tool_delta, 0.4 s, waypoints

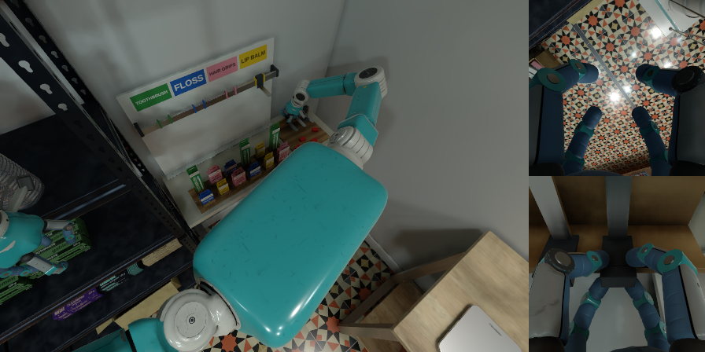R 138 907 902, -18 95 25, -96 -22 14, 24, tips 0 -19 122, 20 0 123, 0 19 122, -19 0 122. L -380 459 110, -1 100 0, 67 0 75, 48, tips 0 31 123, 30 0 124, 0 -30 124, -30 0 124. Base. Camera 976, 1 86 52, 100 -1 0

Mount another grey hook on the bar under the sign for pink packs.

R497504471500500500485t500508497i486500493m500489495r511500495 L500500500500500500501t500500500i500500500m500500500r500500500 B500500500
